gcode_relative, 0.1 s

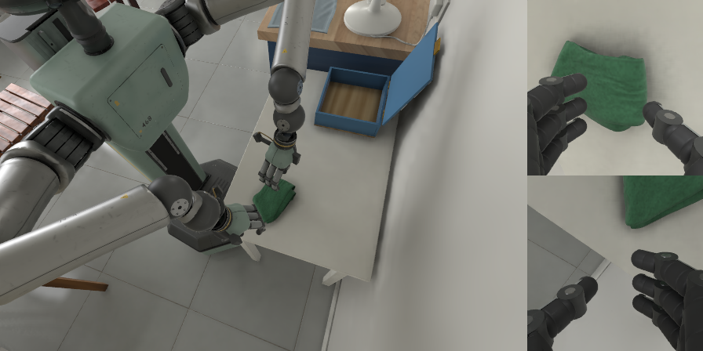R 475 -152 133, 16 21 -97, 55 79 26, 30, tips 0 -25 145, 23 23 147, 0 23 146, -23 23 147. L 463 41 89, -5 -26 -97, 16 95 -26, 49, tips 0 34 145, 23 -33 147, 0 -33 147, -23 -33 147. Base. Camera 665 -262 829, -29 34 -89, 87 49 -10

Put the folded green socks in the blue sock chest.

T1 G91 G1 X0.0 Y0.0 Z0.0 A0.0 B0.0 C0.0 S30.5
T2 G91 G1 X4.5 Y1.5 Z-13.3 A0.0 B0.1 C0.5 S49.5
